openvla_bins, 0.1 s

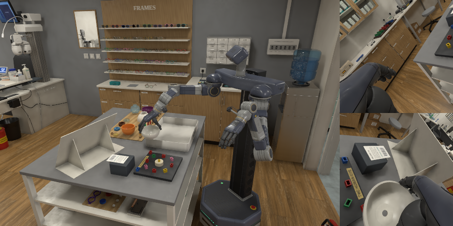R -132 117 1504, 2 92 38, -97 12 -23, 96, tips 15 -23 117, 21 114 120, 4 110 123, -12 106 121, -28 103 103. L 313 168 1234, -15 96 24, 73 -5 68, 96, tips 15 12 123, 21 -106 124, 4 -106 125, -13 -107 122, -28 -104 102. Base. Camera 1688, -2 -93 -38

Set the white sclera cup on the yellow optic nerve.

135 138 114 128 128 128 255 128 128 128 128 128 128 128 128 128 128 128 128 128 128 128 128 128 128 128 128 128 255 128 128 128 128 128 128 128 128 128 128 128 128 128 128 128 128 128 128
